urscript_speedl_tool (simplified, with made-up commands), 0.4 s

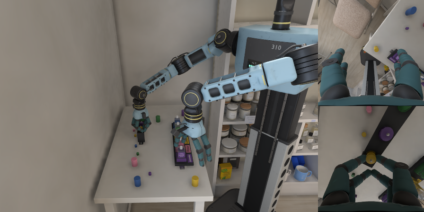R -122 659 1002, 0 100 0, 87 0 50, 16, tips 19 -16 130, 19 16 131, -19 6 127, -19 -6 127. L 99 499 607, 0 100 0, -59 0 81, 112, tips 19 66 131, 19 -66 131, -19 -66 131, -19 66 131. Base. Camera 741, -2 46 89, 100 4 0

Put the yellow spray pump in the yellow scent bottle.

right: speedl(in_tool([-0.003, 0.002, -0.146, 0.00, 0.00, -0.24]), a=5)
right: rq_move(252)
right: set_thumb([0.000, 0.000, 0.000])
right: set_index([0.000, 0.000, 0.000])
right: set_middle([0.000, 0.000, 0.000])
right: set_ring([0.000, 0.000, 0.000])
left: speedl(in_tool([0.000, 0.000, 0.000, 0.00, 0.00, 0.00]), a=5)
left: rq_move(0)
left: set_thumb([0.000, 0.000, 0.000])
left: set_index([0.000, 0.000, 0.000])
left: set_middle([0.000, 0.000, 0.000])
left: set_ring([0.000, 0.000, 0.000])
set_base([0.000, 0.000, 0.000])
